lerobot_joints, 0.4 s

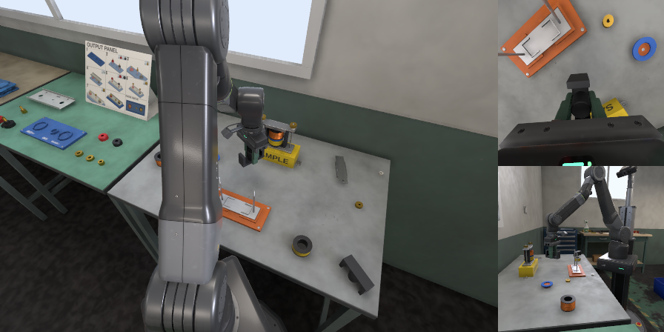R joints 33 41 89 0 50 50, 436 -318 912, 0 0 -100, 99 14 0, 30. Torso joints 466. Base. Head -27 47. Camera -97 -38 1508, 61 -31 -73, -45 -89 0
{"j1.pos": 32.5, "j2.pos": 40.6, "j3.pos": 89.4, "j4.pos": -0.2, "j5.pos": 49.9, "j6.pos": 49.6, "grip.pos": 27, "t1.pos": 466.5, "forward.pos": 0.0, "left.pos": 0.0, "turn_left.pos": 0.0, "pan.pos": -26.9, "tilt.pos": 46.7}

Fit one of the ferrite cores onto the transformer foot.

{"j1.pos": 31.2, "j2.pos": 36.9, "j3.pos": 97.1, "j4.pos": -0.2, "j5.pos": 46.2, "j6.pos": 68.5, "grip.pos": 0, "t1.pos": 466.6, "forward.pos": 0.2, "left.pos": 0.0, "turn_left.pos": 0.0, "pan.pos": -26.8, "tilt.pos": 46.7}
